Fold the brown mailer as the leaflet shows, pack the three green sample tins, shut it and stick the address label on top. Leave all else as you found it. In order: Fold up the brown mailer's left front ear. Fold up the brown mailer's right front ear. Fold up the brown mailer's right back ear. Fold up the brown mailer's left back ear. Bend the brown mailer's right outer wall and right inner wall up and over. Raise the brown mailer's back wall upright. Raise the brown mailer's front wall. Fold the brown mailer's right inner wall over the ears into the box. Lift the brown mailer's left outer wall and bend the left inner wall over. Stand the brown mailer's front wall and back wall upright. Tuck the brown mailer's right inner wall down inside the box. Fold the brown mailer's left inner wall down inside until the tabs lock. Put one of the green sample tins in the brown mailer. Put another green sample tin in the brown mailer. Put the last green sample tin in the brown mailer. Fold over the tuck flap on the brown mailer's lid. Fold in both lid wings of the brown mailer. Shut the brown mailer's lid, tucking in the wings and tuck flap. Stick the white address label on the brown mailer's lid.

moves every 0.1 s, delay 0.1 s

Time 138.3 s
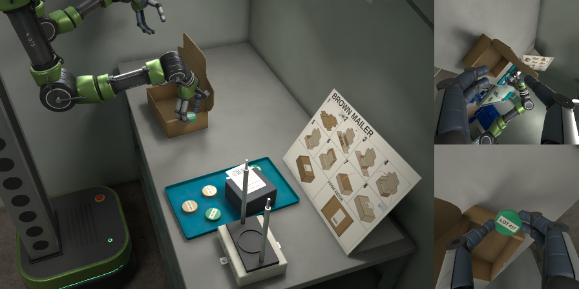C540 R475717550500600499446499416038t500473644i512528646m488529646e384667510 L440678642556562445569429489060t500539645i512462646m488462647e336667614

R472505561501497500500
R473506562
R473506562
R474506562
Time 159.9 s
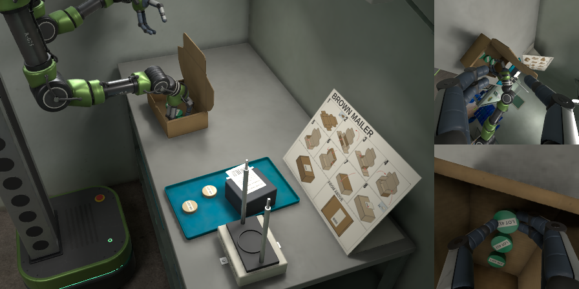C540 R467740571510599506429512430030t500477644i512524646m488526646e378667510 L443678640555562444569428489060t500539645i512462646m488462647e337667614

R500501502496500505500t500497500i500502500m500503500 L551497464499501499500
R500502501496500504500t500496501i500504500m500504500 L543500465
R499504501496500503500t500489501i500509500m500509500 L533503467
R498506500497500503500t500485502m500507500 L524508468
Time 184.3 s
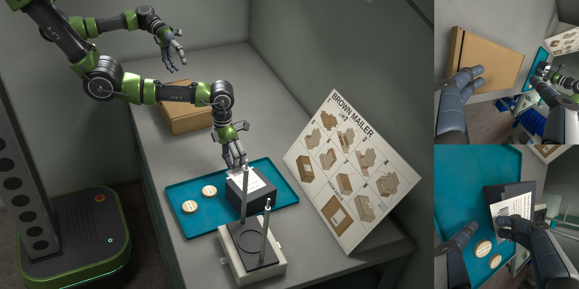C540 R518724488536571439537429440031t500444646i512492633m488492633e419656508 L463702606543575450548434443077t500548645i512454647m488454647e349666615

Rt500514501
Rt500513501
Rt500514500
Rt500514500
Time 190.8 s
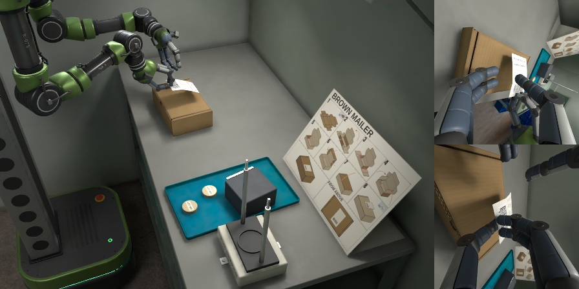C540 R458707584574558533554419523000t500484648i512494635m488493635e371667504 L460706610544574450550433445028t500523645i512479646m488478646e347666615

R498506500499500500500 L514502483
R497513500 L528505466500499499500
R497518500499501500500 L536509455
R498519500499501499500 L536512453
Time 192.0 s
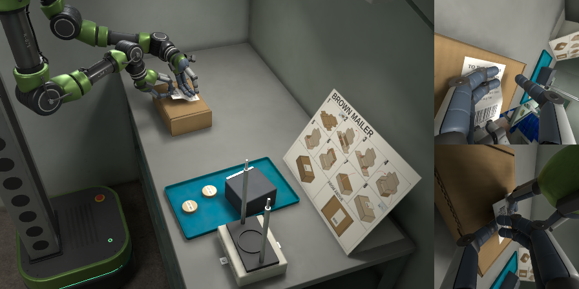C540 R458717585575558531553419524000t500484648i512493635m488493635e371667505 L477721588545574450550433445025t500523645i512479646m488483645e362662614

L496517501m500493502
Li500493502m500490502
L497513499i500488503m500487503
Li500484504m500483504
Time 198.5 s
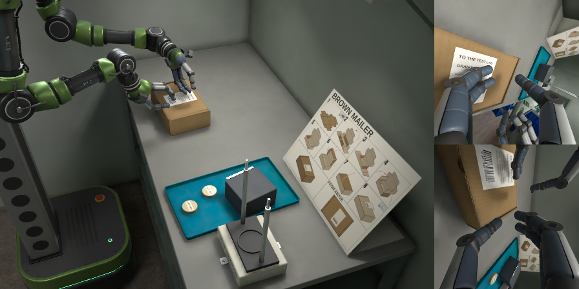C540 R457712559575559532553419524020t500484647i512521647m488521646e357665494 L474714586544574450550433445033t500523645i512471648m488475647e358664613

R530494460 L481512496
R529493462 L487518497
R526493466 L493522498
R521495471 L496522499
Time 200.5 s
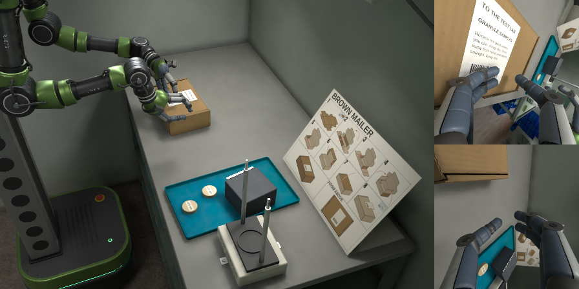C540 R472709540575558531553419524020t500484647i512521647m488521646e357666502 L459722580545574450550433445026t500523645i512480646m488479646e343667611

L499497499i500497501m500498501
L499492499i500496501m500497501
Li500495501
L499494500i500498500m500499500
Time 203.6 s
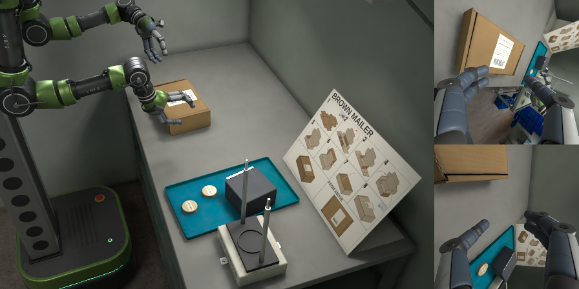C540 R472709540575558531553419524059t500461646i512538647m488538646e357666502 L446693607545574450550433445060t500539645i512462647m488462647e334667610

hold
hold
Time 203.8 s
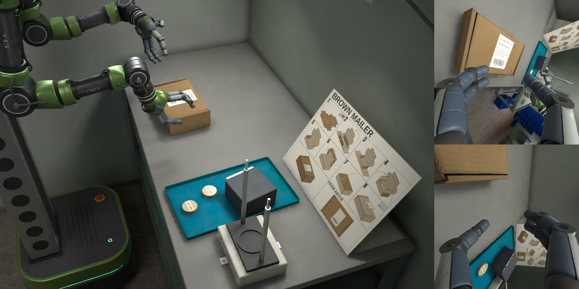C540 R472709540575558531553419524059t500461646i512538647m488538646e357666502 L446693607545574450550433445060t500539645i512462647m488462647e334667610

hold
hold
hold
hold
hold
hold
hold
hold
hold
hold
hold
L499499500
done
